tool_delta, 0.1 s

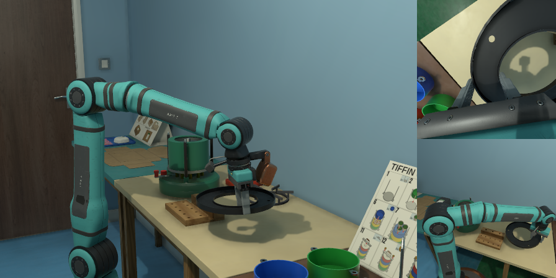R 95 489 1406, 10 99 2, -21 1 98, 55. Camera 614, 0 20 98, 100 2 0

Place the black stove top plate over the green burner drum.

R496549450499500495490
